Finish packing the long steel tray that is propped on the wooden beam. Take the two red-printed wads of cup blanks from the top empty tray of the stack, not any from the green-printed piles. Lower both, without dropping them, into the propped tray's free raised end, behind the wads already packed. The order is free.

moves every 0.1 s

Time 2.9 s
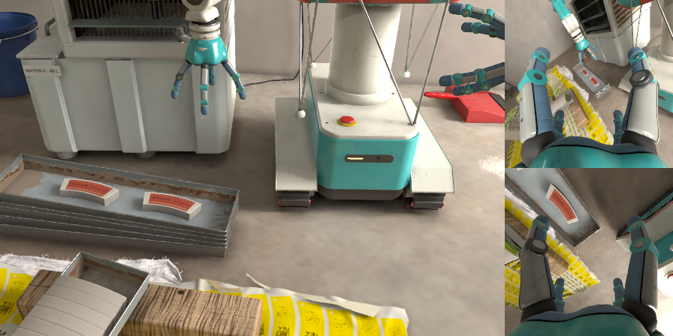C533 R480606480501600500600499498126t500427623i572500623m500572623r428500623e425514507 L582563425417519553547472584126t500573623i573500623m500427623r427500623e662566459

R500499500t500501500i499500500m500499500r499500499 L500499501
Ri497500501m500497501r488500494
Rt500515504i485500504m500485504r486500492
Rt500516504i485500504m500485504r486500492 L500498500
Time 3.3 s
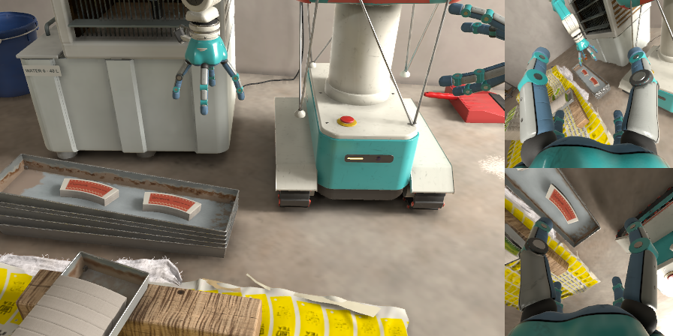C533 R480606480501600500600499498117t500434625i566500625m500566625r418500618e425514507 L582563425417519553547472584126t500573623i573500623m500427623r427500623e662566459

Rt500515504i485500504m500485504r488500492
Rt500510501i485500502m500488502r488500491
Rt500507500i485500501m500491500r490500492
Rt500506500i485500501m500494500
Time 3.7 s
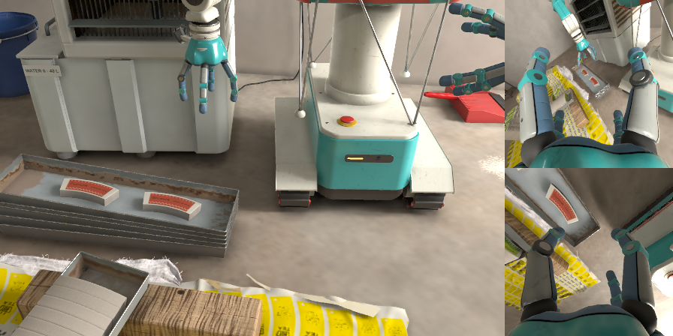C533 R480606480501600500600499498089t500448627i548500628m500551628r405500609e425514507 L582563425417519553547472584126t500573623i573500623m500427623r427500623e662566458

Rt500506500i485500500m500495500
Rt500507499i485500499m500494499
Rt500506499i485500498
Rt500505499i485500498m500495499
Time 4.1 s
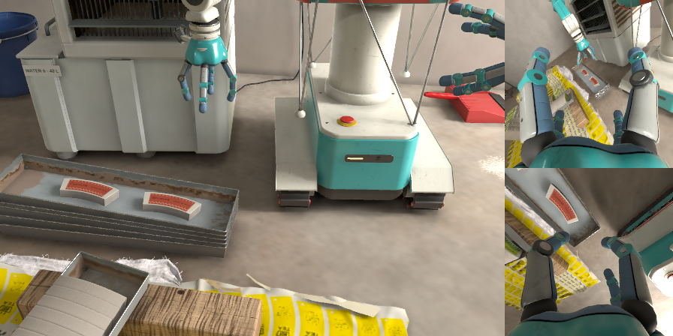C533 R480606480501600500600499498075t500456627i531500627m500545627r404500608e425514507 L582563425417519553547472584126t500573623i573500623m500427623r427500623e662566458

Rt500506498i486500497m500495499
Rt500506498i486500496m500495499
Rt500506498i486500496m500496499
Rt500505498i487500495m500496499
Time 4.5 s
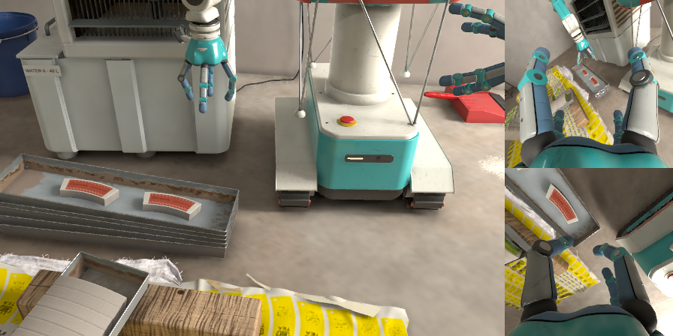C533 R480606480501600500600499498064t500463624i516500624m500540626r404500608e425514507 L582563425417519553547472584126t500573623i573500623m500427623r427500623e662566458

Ri487500494m500496498 Li504500498r496500498
Ri487500493 Li512500494r488500494
Ri488500493m500497498 Li515500492r485500492
Ri488500492m500498499 Li516500491r484500491
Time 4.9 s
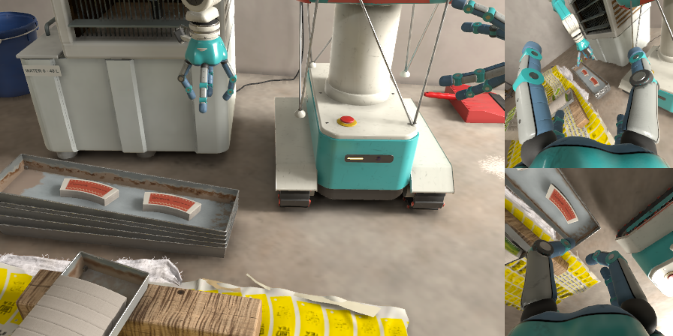C533 R480606480501600500600499498057t500465623i501500616m500536624r404500608e425514507 L582563425417519553547472584126t500573623i584500618m500427623r416500618e662566458

Ri489500491 Li513500491r487500491
Ri489500491 Li510500492r490500492
Ri490500491
Ri491500490
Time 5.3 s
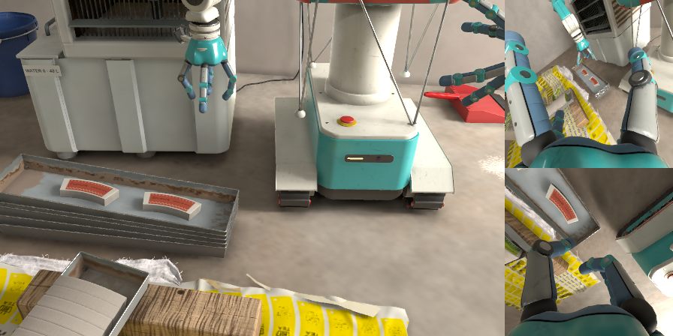C533 R480606480501600500600499498056t500465623i489500606m500535624r404500608e425514507 L582563425417519553547472584126t500573623i595500609m500427623r405500609e662566458

Ri492500491
R499500500500502500500i494500492
R497504498500506501500i496500493
R494509496500511502500e501510499
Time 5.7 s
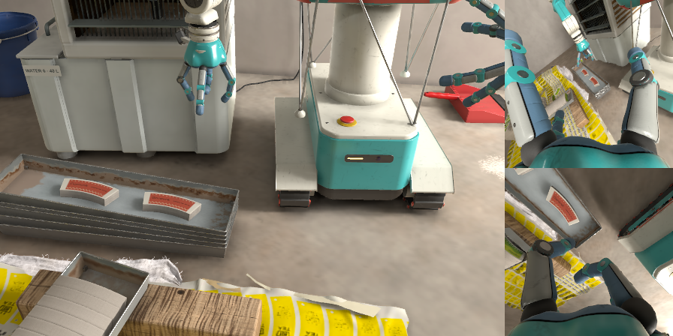C533 R479608479500600501600500491056t500465623i482500597m500535624r404500608e425515507 L582563425417519553547472584126t500573623i596500608m500427623r404500608e662566458

R491514494500517503500i499500496e501514499
R488519493500522505500i500500496e502518497
R487524493500527506500i500500496e504523495
R487527492500530507500i500500496e505526494
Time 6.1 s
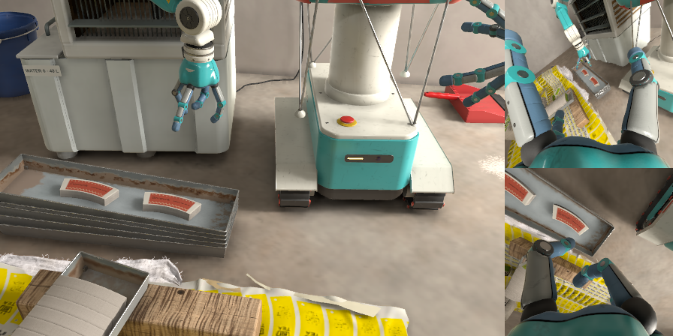C533 R474617476493600502590508457056t500465623i482500592m500535624r404500608e426522506 L582563425417519553547472584126t500573623i596500608m500427623r404500608e662566458

R486530492500532508500i500500496e507528492
R487533493499534509500i500500496e509530490
R488534494498535511500i500500496e511531488
R490534495497535512500i500500496e513531486
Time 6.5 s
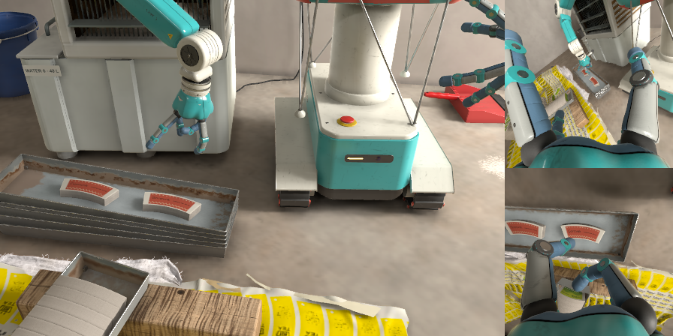C533 R468633473480598508555518418056t500465623i482500587m500535624r404500608e429535502 L582563425417519553547472584126t500573623i596500608m500427623r404500608e662566459

R491531494496533512500i500500496e514528485
R493529494495531513500i500500496e516527484
R494527494494528514500i501500496e517525483
R495523494492525514500i501500496e518522484
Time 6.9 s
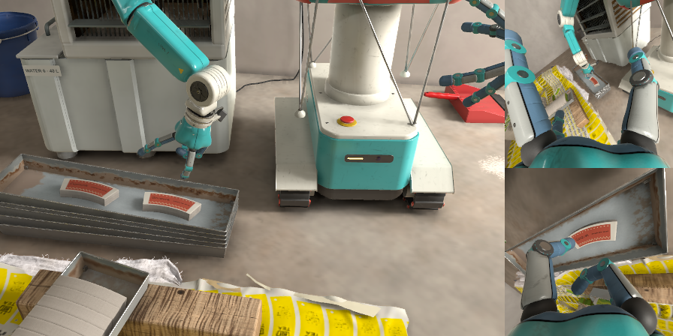C533 R465646470466593513510518402056t500465623i482500582m500535624r404500608e436547494 L582563425417519553547472584126t500573623i596500608m500427623r404500608e662566458

R496519493492522513500i501500496e517519485
R497515493492518512500e516516485
R498512493492515510500e514513487
R498508493493512508500e511509490
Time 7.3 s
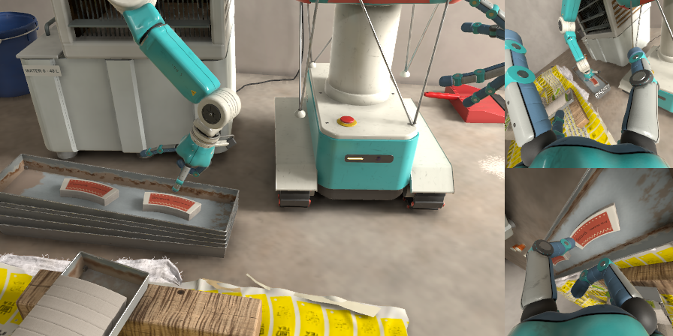C533 R463652467454588513482505402056t500465623i483500579m500535624r404500608e443554488 L582563425417519553547472584126t500573623i596500608m500427623r404500608e662566458

R499505495495508505500e508506493
R499502498497504503500e505504496
hold
hold
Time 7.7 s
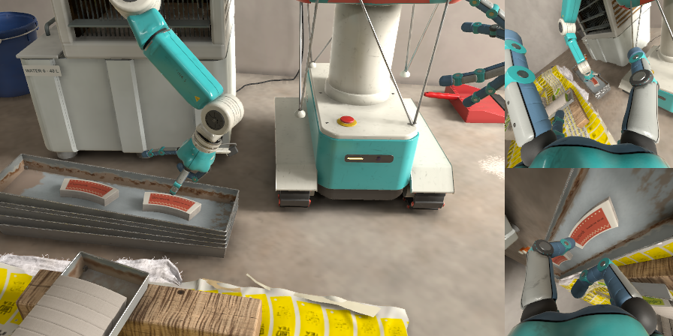C533 R463654466451586513476501403056t500465623i483500579m500535624r404500608e445556486 L582563425417519553547472584126t500573623i596500608m500427623r404500608e662566458

R500498500500500500500
hold
R500499500
hold
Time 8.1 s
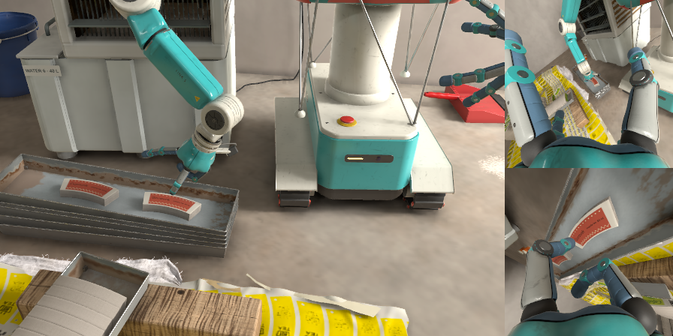C533 R463654466451586513476501403056t500465623i483500579m500535624r404500608e445556486 L582563425417519553547472584126t500573623i596500608m500427623r404500608e662566458

R499500501
R497504503
R494510506500499500500
R491518510499498500500
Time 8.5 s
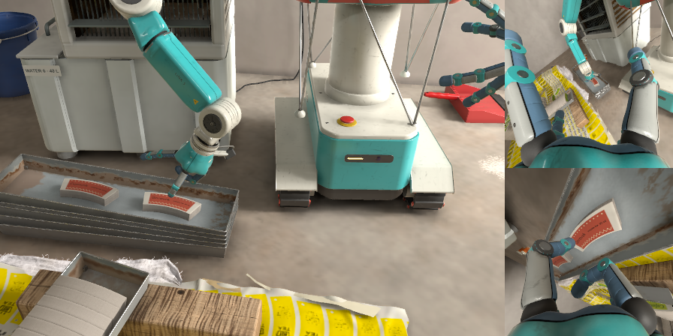C533 R461657467451586512477501403056t500465623i483500579m500535624r404500608e445557487 L582563425417519553547472584126t500573623i596500608m500427623r404500608e662566458

R489524511499497500500
R489527511500497500500
R489525508500498500500
R492522506
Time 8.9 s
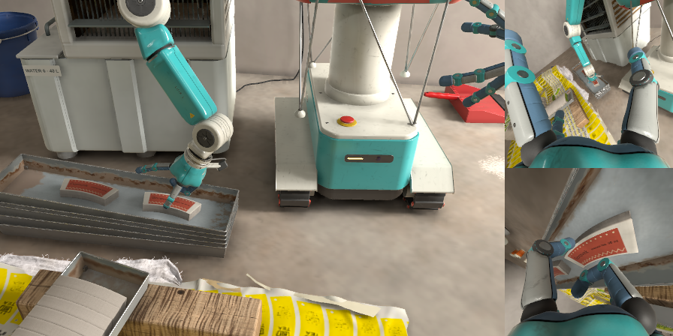C533 R456669472451586510481501402056t500465623i483500579m500535624r404500608e449562490 L582563425417519553547472584126t500573623i596500608m500427623r404500608e662566458

R495516503
R497510502
R498504501
R499500500
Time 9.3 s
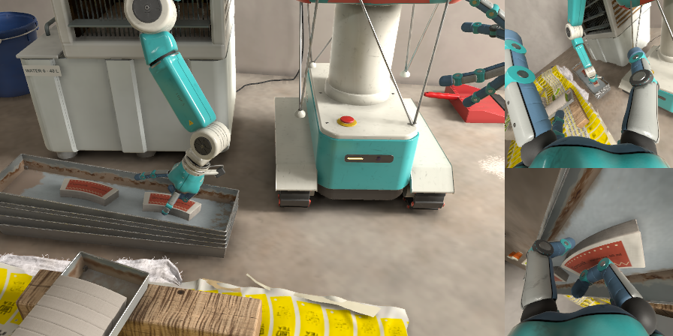C533 R455673472451586510481500402056t500465623i483500579m500535624r404500608e451565491 L582563425417519553547472584126t500573623i596500608m500427623r404500608e662566458

hold
hold
R500499500
hold
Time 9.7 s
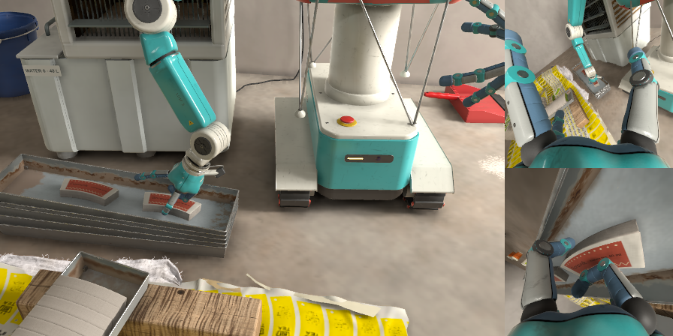C533 R455674472451586510481500402056t500465623i483500579m500535624r404500608e451565491 L582563425417519553547472584126t500573623i596500608m500427623r404500608e662566458

Rt500507500m500493501
Rm500494502
Rm500486497
Rt500502500m500486496
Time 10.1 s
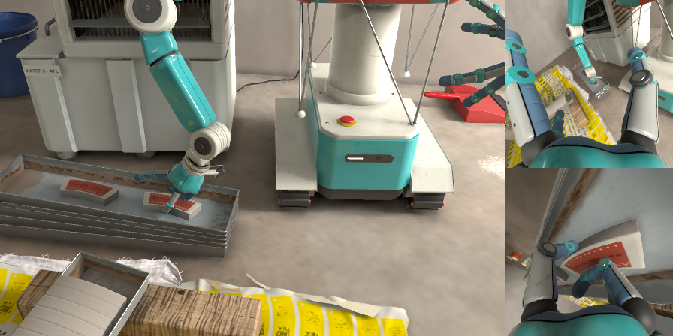C533 R455674472451586510481500402045t500471624i483500579m500529624r404500608e451565491 L582563425417519553547472584126t500573623i596500608m500427623r404500608e662566458

Rt500502500m500486496
Rt500504499m500487496
Rt500507498m500487495
Rt500510496m500487495
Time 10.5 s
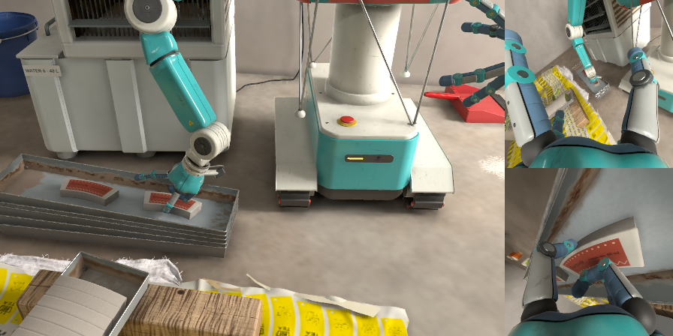C533 R455674472451586510481500402043t500469624i483500579m500526623r404500608e451565491 L582563425417519553547472584126t500573623i596500608m500427623r404500608e662566458

Rt500512495
Rt500515494
hold
hold
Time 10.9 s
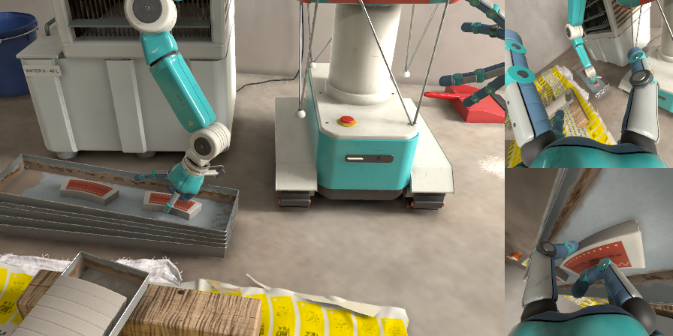C533 R455674472451586510481500402043t500472622i483500579m500528624r404500608e451565491 L582563425417519553547472584126t500573623i596500608m500427623r404500608e662566458

hold
hold
R500497500
hold
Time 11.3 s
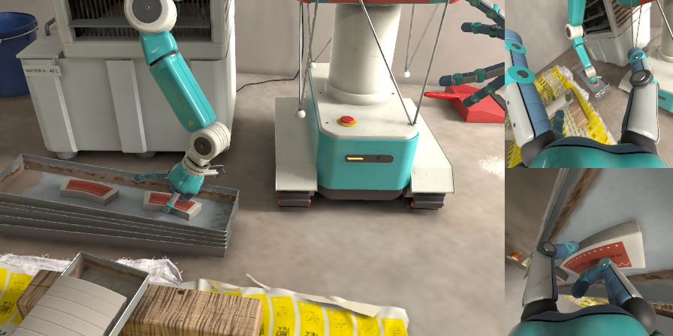C533 R455673472451586510481500402043t500472622i483500579m500528624r404500608e451565491 L582563425417519553547472584126t500573623i596500608m500427623r404500608e662566458

R500497500
hold
hold
R502492500 L497503503499498500500t500497500m500504500
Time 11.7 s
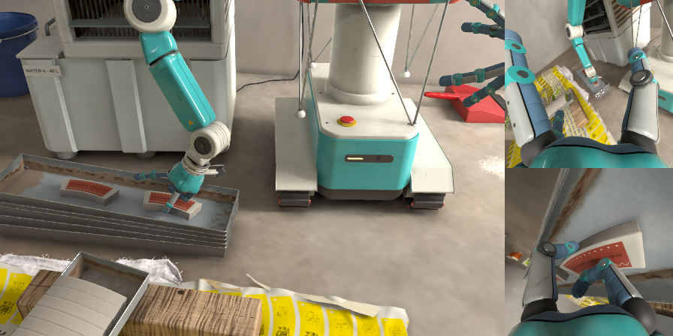C533 R455673472451586510481500402043t500472622i483500579m500528624r404500608e451565491 L582564425417520553547472584126t500573623i596500608m500427623r404500608e662566458

R505483499e492490496 L493509506497495499500t500488500m500512500
R510471495499499499500e487483494 L487517511495491499500t500488500m500512500
R516461489499498497500e483477493 L481525514493488498500t500489500m500511500
R523455480498494490500 L475532517491485497500t500493500m500511500
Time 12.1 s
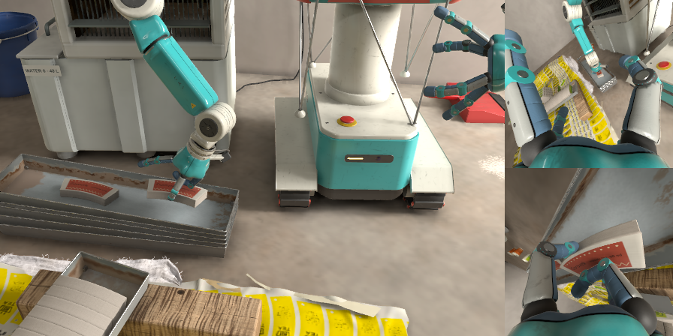C533 R461660469454588508483500401043t500472622i483500579m500528624r404500608e446558489 L575573429411526538533479592105t500559623i596500608m500441623r404500608e663572466

R528454473497489481500 L471535518489483497500t500494500m500511500
R530458466496484474500 L469536518489483497500t500495500m500511500
R532466462496481470500 L468535516490483497500t500495500m500511500
R534472459495480467500 L466534514490484497500t500494500m500505500
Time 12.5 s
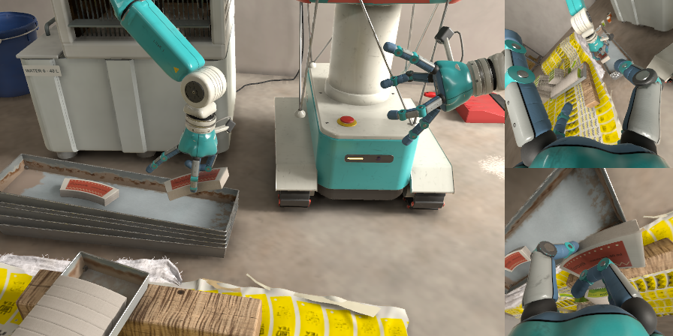C533 R475644453492600496507496400043t500472622i483500579m500528624r404500608e436542487 L561590435406533509507493599086t500553624i596500608m500453623r404500608e661581482

R534475459495481467500 L466533512491485497500t500492500m500504500e478516531
R532479463495483471500 L468529508492488497500t500492500m500504500e475513526
R530482470495485475500 L472524505494490497500t500499500m500501500
R531484474496486476500 L472522503494490497500t500497499i498500502m500512498r502500502
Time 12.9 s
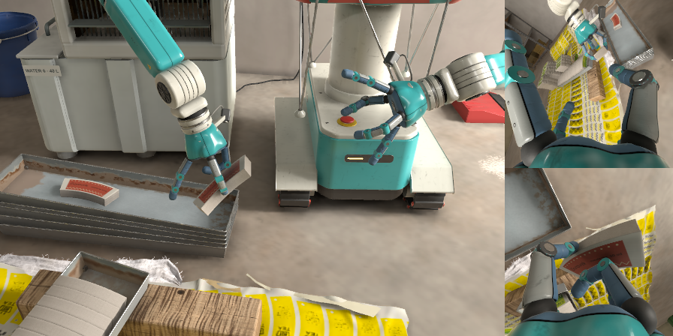C533 R490635439535593492527482406043t500472622i483500579m500528624r404500608e435535483 L547602438408537489489504599077t500546624i596500608m500456623r404500608e651587493

R539483475496486475500 L467524501494490497500t500500499i501500500m500502500r499500500
R545483476496486476500 L463525499494490497500t500496500
R543486484497489483500 L467520497495492497500t500497500
R536488490498494490500 L473514496496494498500m500498500
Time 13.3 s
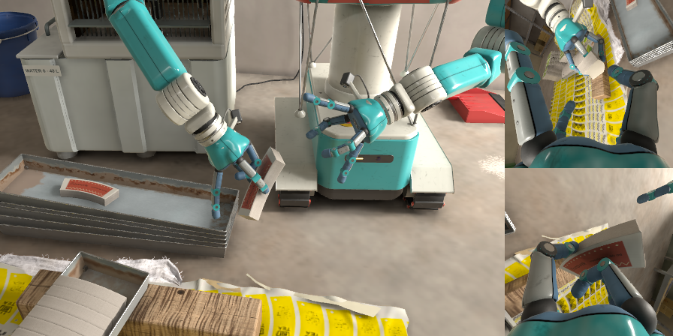C533 R508629430562579497536468412043t500472622i483500579m500528624r404500608e440543479 L533612437412539474477512596071t500543623i596500609m500459623r404500609e637588498

R525491495e508504491 L482508495
R515494498499499499500e505500492 L489504497499498499500
R507497499e502500496 L495501499
hold
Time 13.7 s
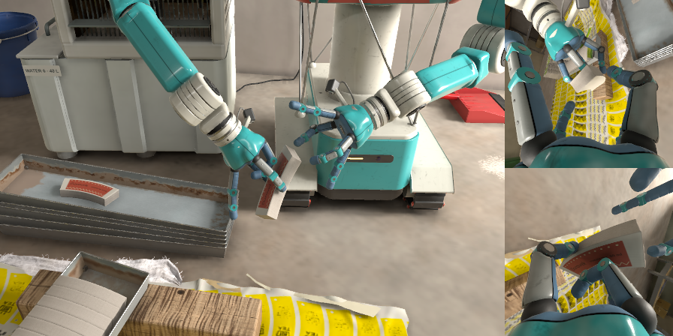C533 R514628429563577497537467413043t500472622i483500579m500528624r404500608e443544476 L528615436413540471474514596071t500542623i595500609m500458623r405500609e631587498

hold
hold
hold
hold
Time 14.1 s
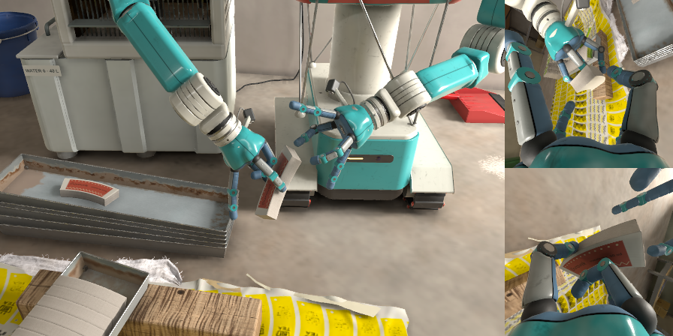C533 R514628429563577497537467413043t500472622i483500579m500528624r404500608e443544476 L528615436413540471474514596071t500542623i595500609m500458623r405500609e631587498

L500497500
hold
hold
L500499500i501500499m500501500r499500499
L496500499500500501500t500495500m500505500
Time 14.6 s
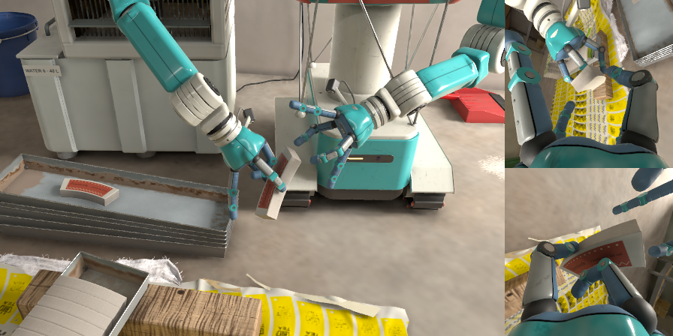C533 R514628429563577497537467413043t500472622i483500579m500528624r404500608e443544476 L528614436413540471474514596071t500542623i595500610m500458623r405500610e631587498

L492502497500501502500
L486504495500501504500t500495500
L484506493500500504500m500505499e490493483
L487505495500500503500t500492498i499500501m500513497r501500501
